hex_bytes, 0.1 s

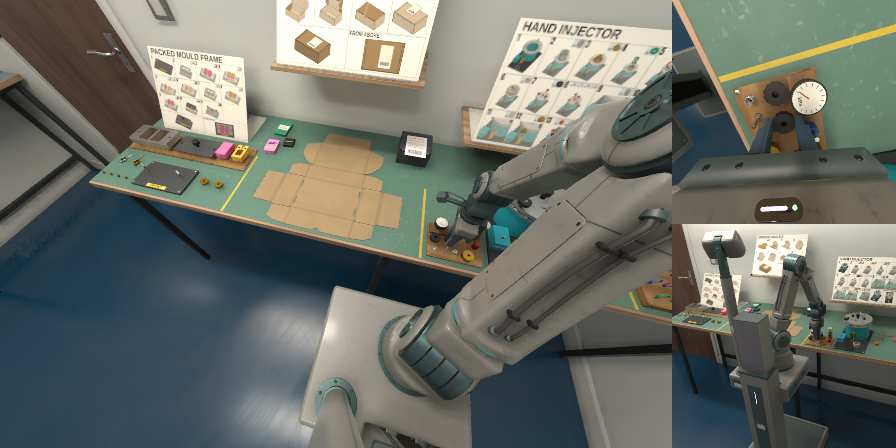R 354 605 330, 0 100 0, 42 0 91, 30. Base. Camera 634, 0 85 53, 100 0 0

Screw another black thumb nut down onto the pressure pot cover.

7FE8046D5800800800CAA800800800
